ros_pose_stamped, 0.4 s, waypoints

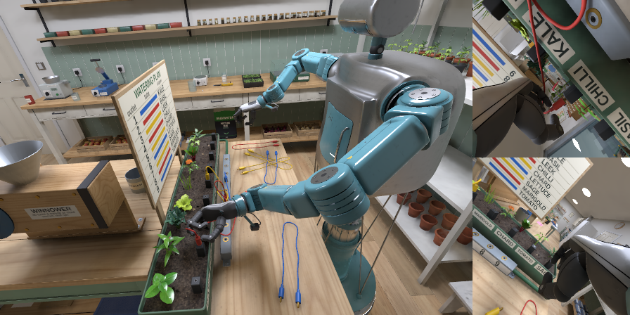R 444 -332 175, 36 0 -93, 93 0 36, 12, tips 17 28 106, 18 66 108, 6 44 74. L 607 322 152, 50 86 -6, -86 51 0, 10, tips 17 -29 106, 18 -65 108, 7 -44 74. Base. Camera 479 717 652, 1 -84 -54, -100 3 -7
right_pose: {position: {x: 0.4444, y: -0.3315, z: 0.1754}, orientation: {x: 0.695, y: 0.696, z: 0.129, w: 0.131}}
right_gripper: {position: 0.0121}
right_thumb: {thumb_x: 0.0174, thumb_y: 0.0276, thumb_z: 0.1065}
right_index: {index_x: 0.0177, index_y: 0.0658, index_z: 0.1080}
right_middle: {middle_x: 0.0062, middle_y: 0.0436, middle_z: 0.0742}
left_pose: {position: {x: 0.6074, y: 0.3219, z: 0.1516}, orientation: {x: -0.360, y: 0.631, z: 0.343, w: 0.595}}
left_gripper: {position: 0.0103}
left_thumb: {thumb_x: 0.0174, thumb_y: -0.0293, thumb_z: 0.1065}
left_index: {index_x: 0.0177, index_y: -0.0651, index_z: 0.1075}
left_middle: {middle_x: 0.0065, middle_y: -0.0440, middle_z: 0.0739}
base: {forward: 0.0000, left: 0.0000, turn_left: 0.000}

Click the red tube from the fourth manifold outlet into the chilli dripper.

right_pose: {position: {x: 0.4444, y: -0.3316, z: 0.1753}, orientation: {x: 0.695, y: 0.696, z: 0.129, w: 0.131}}
right_gripper: {position: 0.0124}
right_thumb: {thumb_x: 0.0170, thumb_y: 0.0268, thumb_z: 0.1070}
right_index: {index_x: 0.0176, index_y: 0.0660, index_z: 0.1081}
right_middle: {middle_x: 0.0062, middle_y: 0.0436, middle_z: 0.0743}
left_pose: {position: {x: 0.6098, y: 0.3218, z: 0.1502}, orientation: {x: -0.361, y: 0.631, z: 0.343, w: 0.595}}
left_gripper: {position: 0.0037}
left_thumb: {thumb_x: 0.0174, thumb_y: -0.0342, thumb_z: 0.1063}
left_index: {index_x: 0.0178, index_y: -0.0586, index_z: 0.1073}
left_middle: {middle_x: 0.0066, middle_y: -0.0439, middle_z: 0.0749}
base: {forward: 0.0001, left: 0.0000, turn_left: 0.000}
